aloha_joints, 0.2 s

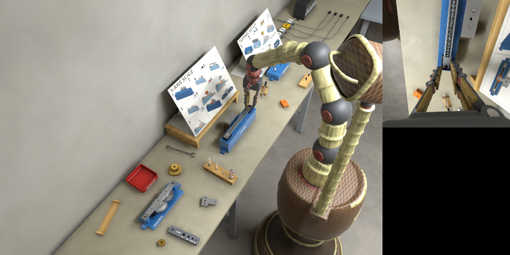R joints 27 6 24 101 0 48 59, 493 -236 125, 1 -1 -100, 100 7 1, 25. Torso joints 172. Base. Camera 13 1050 1472, 38 -54 -75, -86 -51 -7
[0.471, 0.110, 0.424, 1.758, -0.007, 0.833, 1.033, 0.19, 0.172, 0.000, 0.000, 0.000]

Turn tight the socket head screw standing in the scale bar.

[0.470, 0.115, 0.424, 1.750, 0.003, 0.836, 0.477, 0.19, 0.172, 0.000, 0.000, 0.000]
